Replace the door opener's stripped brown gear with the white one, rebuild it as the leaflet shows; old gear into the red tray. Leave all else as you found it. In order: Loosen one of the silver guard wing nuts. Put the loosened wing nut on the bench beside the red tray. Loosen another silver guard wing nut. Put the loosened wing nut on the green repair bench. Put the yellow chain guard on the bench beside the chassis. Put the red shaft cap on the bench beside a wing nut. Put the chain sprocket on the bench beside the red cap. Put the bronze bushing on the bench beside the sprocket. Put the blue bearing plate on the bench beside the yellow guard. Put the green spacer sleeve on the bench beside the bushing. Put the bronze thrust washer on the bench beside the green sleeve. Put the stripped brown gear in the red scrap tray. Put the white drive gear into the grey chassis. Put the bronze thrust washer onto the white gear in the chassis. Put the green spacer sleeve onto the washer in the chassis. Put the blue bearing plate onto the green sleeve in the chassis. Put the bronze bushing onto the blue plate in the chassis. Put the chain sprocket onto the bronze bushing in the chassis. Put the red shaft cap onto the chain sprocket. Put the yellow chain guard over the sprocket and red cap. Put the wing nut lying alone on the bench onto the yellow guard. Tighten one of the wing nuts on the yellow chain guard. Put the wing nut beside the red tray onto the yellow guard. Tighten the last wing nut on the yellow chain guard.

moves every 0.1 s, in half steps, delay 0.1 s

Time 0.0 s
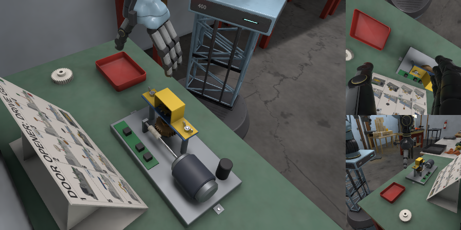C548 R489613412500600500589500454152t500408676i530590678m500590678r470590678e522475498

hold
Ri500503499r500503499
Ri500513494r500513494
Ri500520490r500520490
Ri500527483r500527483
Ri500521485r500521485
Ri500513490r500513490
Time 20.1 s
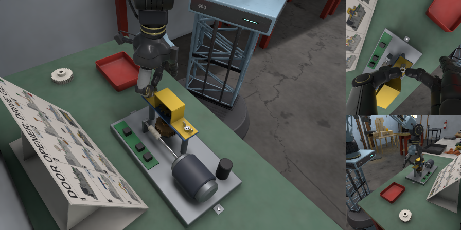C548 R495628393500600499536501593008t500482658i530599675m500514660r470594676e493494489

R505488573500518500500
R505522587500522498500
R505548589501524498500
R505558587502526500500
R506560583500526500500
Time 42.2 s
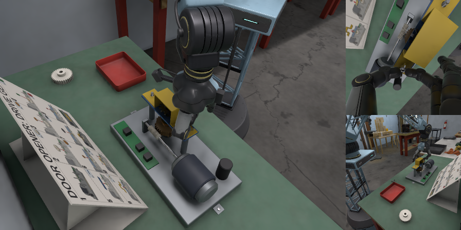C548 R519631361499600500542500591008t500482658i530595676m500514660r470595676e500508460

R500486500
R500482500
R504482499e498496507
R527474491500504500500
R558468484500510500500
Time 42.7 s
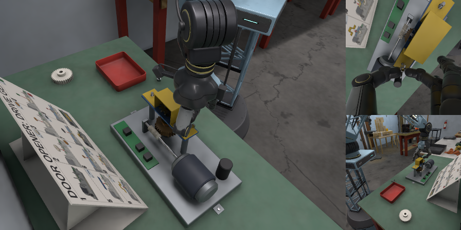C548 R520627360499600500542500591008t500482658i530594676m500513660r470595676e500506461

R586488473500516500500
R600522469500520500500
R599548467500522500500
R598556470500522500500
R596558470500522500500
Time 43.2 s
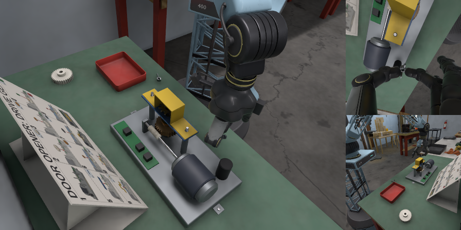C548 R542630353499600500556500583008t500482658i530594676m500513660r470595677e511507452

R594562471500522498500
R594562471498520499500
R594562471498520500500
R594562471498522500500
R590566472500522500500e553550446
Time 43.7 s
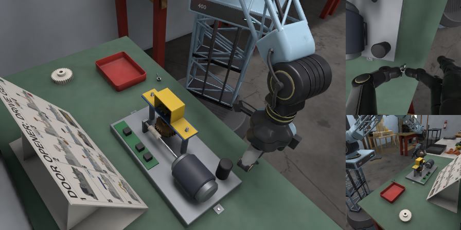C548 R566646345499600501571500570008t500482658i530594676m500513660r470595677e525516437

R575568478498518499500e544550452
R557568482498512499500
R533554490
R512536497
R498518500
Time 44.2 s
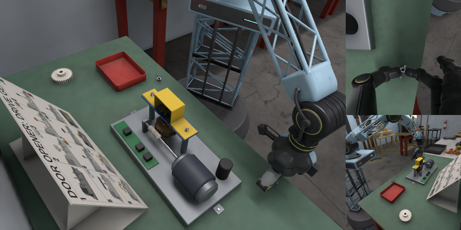C548 R581662340500600501579500562008t500482658i530594676m500513660r470595677e536528425

hold
hold
R498498500
hold
hold
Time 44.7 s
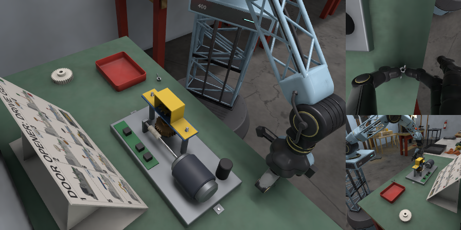C548 R581664340500600500579500562008t500482658i530594676m500513660r470595677e536529424

R500502500
R500506500
R500508500
R500508500
R500508500
R500500500
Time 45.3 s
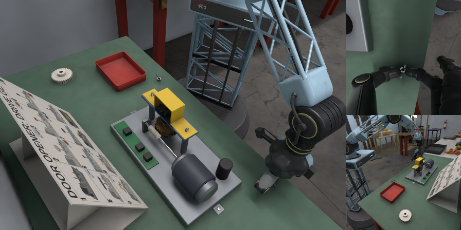C548 R581665340500600500579500562008t500482658i530594676m500514660r470595677e536530424

hold
hold
hold
hold
hold
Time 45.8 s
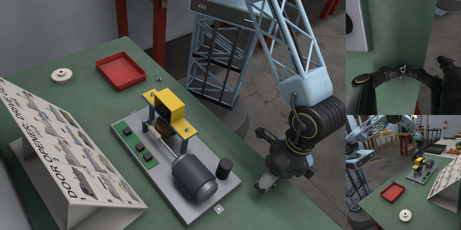C548 R581665340500600500579500562008t500482658i530594676m500514660r470595677e536530424

Rt500505498m500492496
R500500502500502500500t500501500m500498499
Rt500499500m500501500
hold
Rt500498500m500502500
Rt500497500i500510495m500504500r500510495
Rt500496500i500519489m500506500r500517491
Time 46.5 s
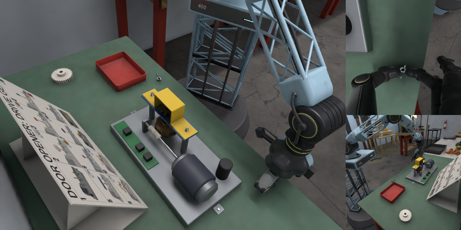C548 R581665340500600500579500561010t500481658i530594676m500514660r470595677e536530424

Ri500520488r500520487
R498492500i500518488r500518487
R498472500i500511492m500501500r500513490
R496452501t500499500i500508494m500501500
R487438505500502500500t500495500m500505500r500504497
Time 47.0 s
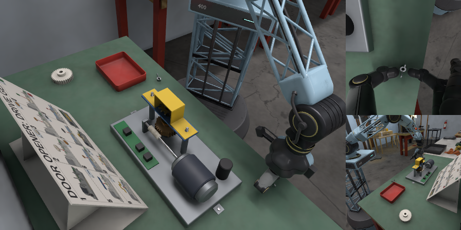C548 R581663340500600500579500561019t500478658i530620661m500520660r470620661e536528425

R476436512500510500500t500492500m500508500r500502498
R465440515500522500500t500489500i500501499m500510500
R462444520502532500500t500489501m500511501
R454442522502538500500t500488506m500511506r500504497
R447438525502540500500t500488512m500511511
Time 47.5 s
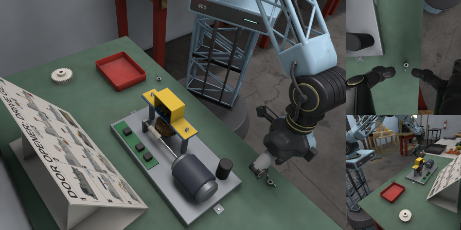C548 R575648343500600499587500550040t500468658i530624657m500531661r470621660e533517433

R445436528500538500500t500489514m500511514r500503497
R443436526500538502500t500490512m500508510
R445436526502538501500t500490507m500510506
R443434526502538500500t500491503m500509503
R443436526502538500500
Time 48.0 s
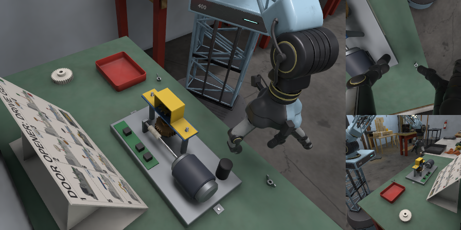C548 R561631350500600499599501517075t500450675i530625657m500548677r470625656e531504445

R443434526502538500500
R445434526502538500500t500498500
R443436526500538500500t500499500
R441444529500538500500
R439452529502538500500
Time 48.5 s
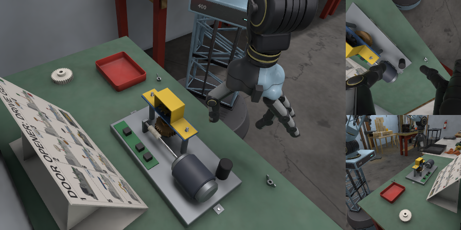C548 R547615357500600499599500483088t500443676i530625657m500554678r470625656e529492459

R437462530502538500500
R431472531502538501500
R428486534502538501500
R426498535500538500500
R424510535500540500500
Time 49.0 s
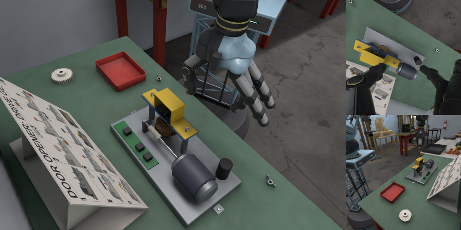C548 R530606365500600500587500451088t500443676i530625657m500555678r470625656e529486469

R426514535500538500500
R433518531502538500500
R441522527502534500500e482502511
R450530523500524502500
R462542520500512502500
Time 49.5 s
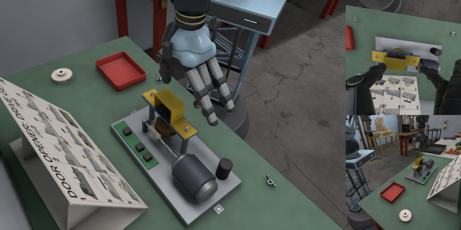C548 R512610373500600500566500425088t500443676i530625657m500555678r470625656e526484473

R480554511
R493556504500500500500
R500548498
R502532500
R500516500
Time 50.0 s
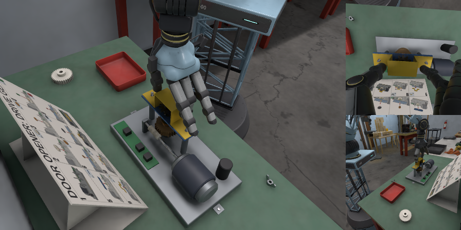C548 R507622376500600500562500421088t500443676i530625657m500555678r470625656e522488470

R500504502
hold
Rt500502500m500498500
Rt500504500m500496500
Rm500496500
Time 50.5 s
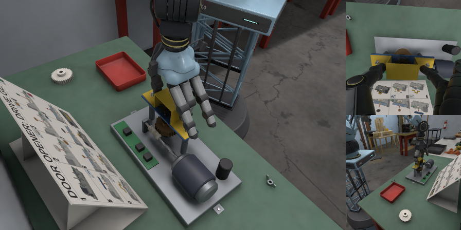C548 R507624376500600500562500421088t500443676i530625657m500554678r470625656e521488469

Rt500504500m500495500
Rt500504500m500495500
Rt500505500m500495499
Rt500499500m500495496
hold
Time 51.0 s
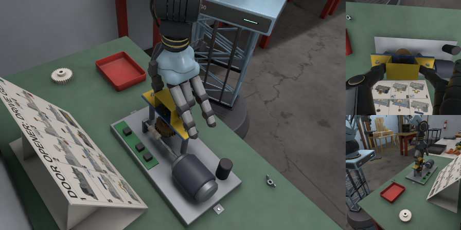C548 R507624376500600500562500421076t500448676i530625657m500547678r470625656e521488469

Rt500505499i500498501m500493500r500498502
Rt500513499i500494505m500485501r500493506
Rt500519498i500493506m500477498r500493506
Ri500492506r500492506
Rt500518497i500492506m500476495r500492506
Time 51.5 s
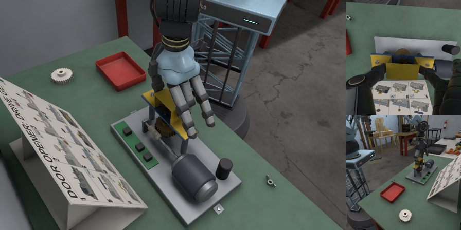C548 R507624376500600500562500421072t500449676i530620661m500545677r470620661e521488469

Ri500492506r500492506
Ri500492505r500492505
Rt500517498i500492505r500492505
Ri500492505r500492505
R500498500i500492505r500492505
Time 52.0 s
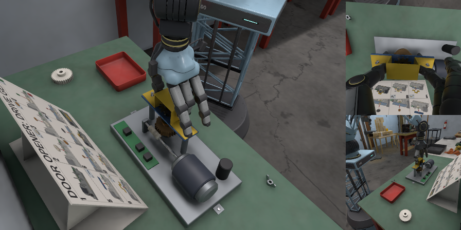C548 R507624376500600500562500421072t500450676i530607670m500545677r470608670e521488470

R500492500i500492504r500492504
R500482500
R500468500
R501458506i500497501r500497501
R506446525
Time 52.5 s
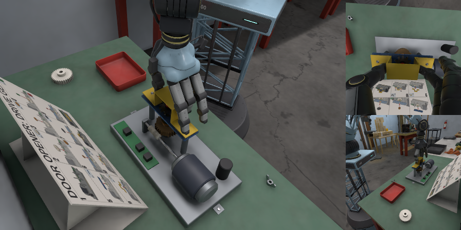C548 R507621376500600500562500421072t500450676i530597675m500545677r470597675e522487471

R512446549
R519460576
R523492587
R521530587
R519558578
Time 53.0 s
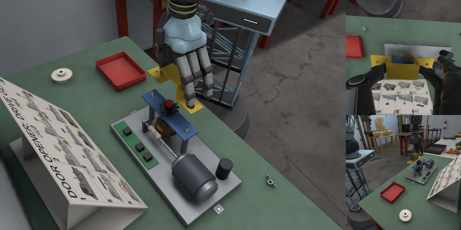C548 R511612389500600499562500421072t500450676i530595676m500545677r470595676e529478484

R515574568
R515580562
R517580560
R517582560
R514582558
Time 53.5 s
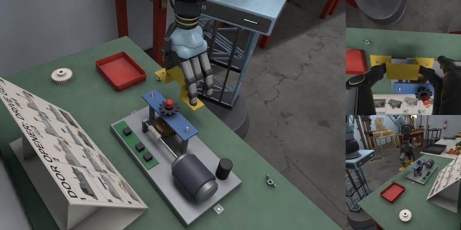C548 R515630407500600500562500421072t500449676i530595676m500545677r470595676e529477486

R513582554
R510578543
R508568531
R504550516
R503532505
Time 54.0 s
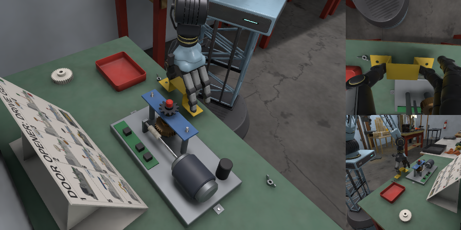C548 R518651419500600500562500421072t500449676i530595676m500545677r470595676e525482477

R500518500
R500510500
hold
hold
R500498500500500500500
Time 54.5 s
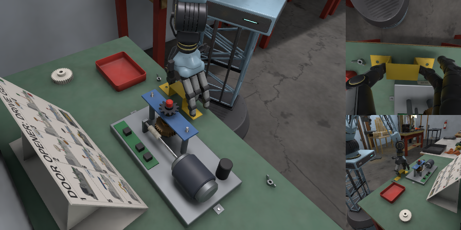C548 R518656420500600499562499421072t500449676i530595676m500544677r470595676e524484474

hold
hold
hold
R500498500500500500500
hold
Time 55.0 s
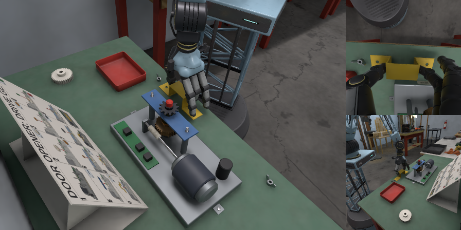C548 R518656420500600499562499421072t500449676i530595676m500544677r470595676e524484474

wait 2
R500502500t500515498m500481497
R500506500502502501500t500506499m500492499
Rt500499500m500500501
R500504500502498501500m500500501
R500502502500498500500m500500501
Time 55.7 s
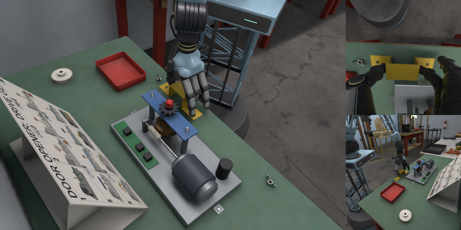C548 R518656419500600500561500421074t500448676i530595676m500545677r470595676e524485474

Rt500499500m500500501
Rt500498501m500501500
Rt500497501m500502500
Rt500498501
R500488500t500498500i500505497m500502500r500505497
R500474500t500493500i500516492m500506500r500516492
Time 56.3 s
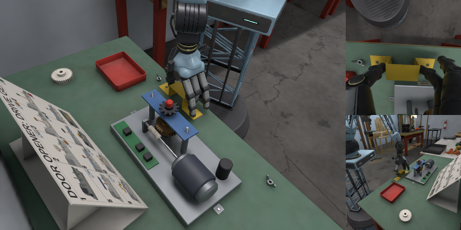C548 R519656420500600500562500421080t500445677i530595676m500548678r470595676e524485474

R500456500t500491499i500517491m500509500r500517490
R500446498t500487499i500524484m500497500r500523484
R495442489t500494499m500491496
R495446479500498500500t500501499m500488493
R494458475502484500500t500508500m500490489
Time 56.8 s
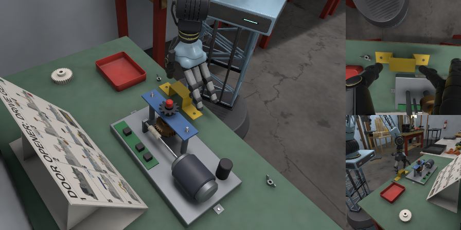C548 R518645419500600499562500421093t500432676i530622660m500549677r470621660e527479482

R494470477502470500500t500510500m500491487
R492476477500462500500t500511500m500491489
R491476473500460500500t500512500m500491494
R493474471500460500500t500511497m500490498
R492474467500462500500t500511492m500494499
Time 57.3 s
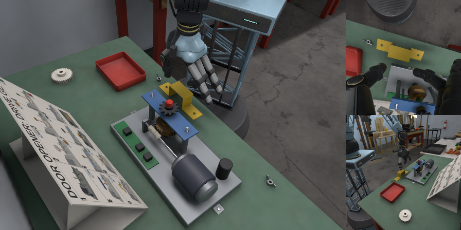C548 R517637413500600500579500439063t500445676i530623659m500532661r470624657e526478486

R491474465500462500500t500511487m500496499
R491472463500460500500t500510485m500498500
R491472463500460500500t500510489
R489470466500462500500t500509494
R491470463500462500500t500508499
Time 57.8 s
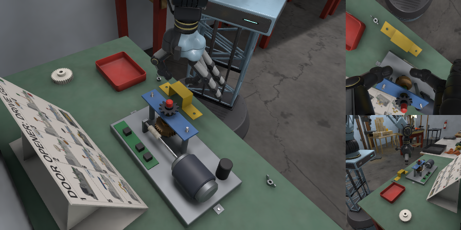C548 R514630404500600500596500470038t500464659i530623659m500525660r470624657e522480486

R491472463500462500500t500506501
R489472466500462500500t500504501
R491472465500460500500
R491474465500460500500
R492478467500462500500
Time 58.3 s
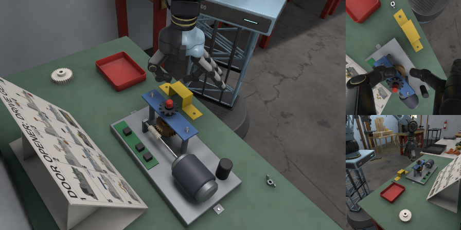C548 R512622395500600500600500505029t500472658i530623659m500525660r470624657e517482485

R491480471498462500500
R491480471498462500500
R491480465500464500500
R490480457500468500500
R489486455500466500500
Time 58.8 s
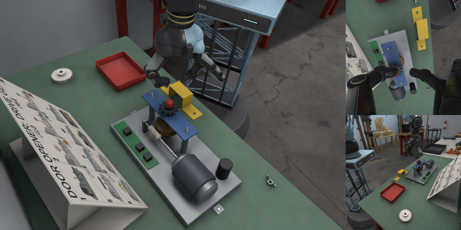C548 R510617386500600500592500539029t500473658i530623659m500525660r470624657e512485484

R490498457500464500500
R491516465500472500500
R494532475500482500500
R497538488498492500500
R499538496
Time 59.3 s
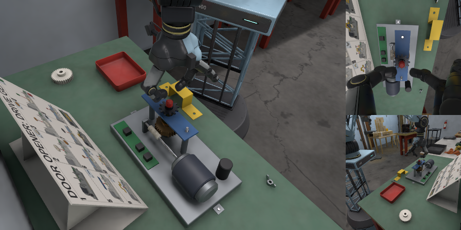C548 R507618377500600501579499561029t500473658i530623659m500525660r470624657e505492477

R500534500
R500528500
R500518500
R500512502
hold
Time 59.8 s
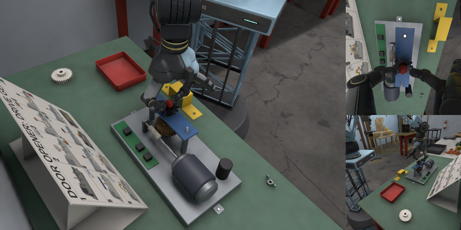C548 R507626376500600500579500562029t500473658i530623659m500525660r470624657e503495474

hold
hold
Rt500503500m500496500
Rt500504500m500495500
Rm500495500
Rt500504500m500495500
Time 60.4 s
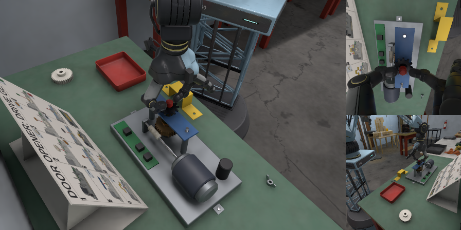C548 R507627376500600500579500562024t500474658i530623659m500522660r470624657e503495474

Rt500504500m500495500
Rt500504499m500495500
Rt500500499m500499499
Rt500505496i500499500m500490494r500497503
Rt500511493i500496503m500481488r500493506
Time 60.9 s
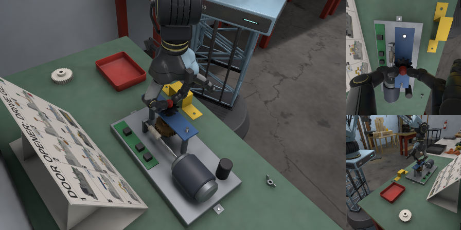C548 R507627376500600500579500562016t500478658i530623659m500517660r470624657e503495474

Rt500516491i500493506m500475484r500493506
Rt500515492i500494505r500492506
Rt500516492i500495504m500475485r500492506
Ri500495503r500492506
Ri500496503m500474484r500492505
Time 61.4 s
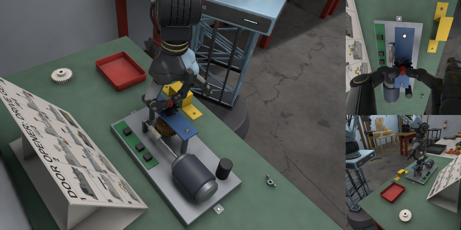C548 R507627376500600500579500562012t500480657i530612668m500515659r470613666e503495474

Rr500492505
Ri500501499r500492505
R500496500r500492504
hold
R500494500
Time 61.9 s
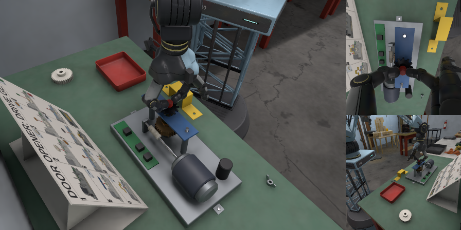C548 R507627376500600500579500562012t500480657i530604673m500515660r470600674e503495474

R500492500m500474483r500495502
R500490500
R500490500
R500488500
R500488500
R498488500t500517491m500472481
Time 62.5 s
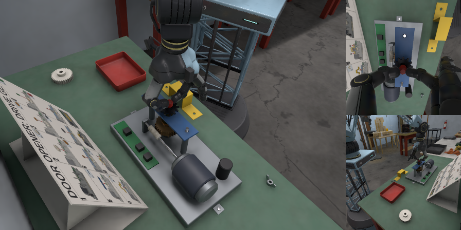C548 R507626376500600500579500562011t500481658i530603674m500515661r470595676e504495474

R498488500
hold
hold
R500484502
R504466501
